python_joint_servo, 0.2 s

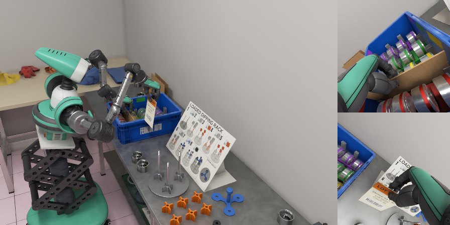R joints 131 77 -66 103 90 -103 24, 464 -380 323, 0 -2 -100, 100 1 0, 0, tips 15 40 124, 24 52 126, 6 52 126, -10 43 56, -22 42 51. L joints 136 1 -97 112 75 -92 114, 416 -119 121, 15 3 -99, -99 -6 -16, 0, tips 14 -40 124, 22 -52 126, 6 -54 125, -10 -43 56, -22 -42 51. Torso joints 143. Base. Camera -106 -1726 1059, 39 78 -49, 90 -44 1
right.servo_j([2.286, 1.348, -1.159, 1.792, 1.568, -1.797, 0.412])
right.gripper.move(0.000)
right.move_thumb(0.015, 0.040, 0.124)
right.move_index(0.024, 0.052, 0.126)
right.move_middle(0.006, 0.052, 0.126)
right.move_ring(-0.010, 0.043, 0.056)
right.move_little(-0.022, 0.042, 0.051)
left.servo_j([2.373, 0.026, -1.690, 1.956, 1.303, -1.613, 1.983])
left.gripper.move(0.000)
left.move_thumb(0.014, -0.040, 0.124)
left.move_index(0.022, -0.052, 0.126)
left.move_middle(0.006, -0.054, 0.125)
left.move_ring(-0.010, -0.043, 0.056)
left.move_little(-0.022, -0.042, 0.051)
torso.move(0.143)
base.move(0.000, 0.000, 0.000)

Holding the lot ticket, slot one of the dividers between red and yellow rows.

right.move_thumb(0.017, 0.059, 0.117)
right.move_index(0.022, 0.043, 0.122)
right.move_middle(0.005, 0.045, 0.122)
right.move_little(-0.021, 0.041, 0.052)
left.servo_j([2.364, 0.021, -1.700, 1.962, 1.290, -1.610, 1.996])
left.move_thumb(0.015, -0.045, 0.122)
left.move_index(0.022, -0.049, 0.125)
left.move_middle(0.006, -0.052, 0.124)
left.move_ring(-0.011, -0.043, 0.056)
